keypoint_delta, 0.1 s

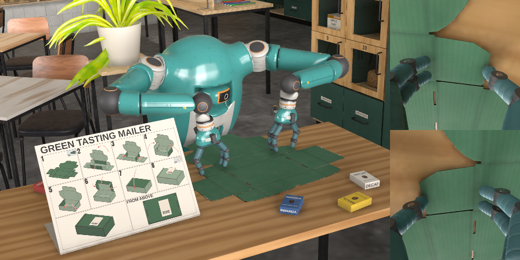R 19 806 1853, 12 99 6, 85 -13 52, 70, tips 0 -46 145, 12 41 147, -12 41 146. L 285 806 2015, -11 99 -5, 84 12 52, 71, tips 0 47 146, 12 -41 146, -12 -41 147. Base. Camera 1608, -2 34 94, 100 5 0

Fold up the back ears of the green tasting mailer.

R505502503515499510489501495t500505500i500500500m500500500 L495502497484498491510499507t500494500i500500500m500500500 B500500500
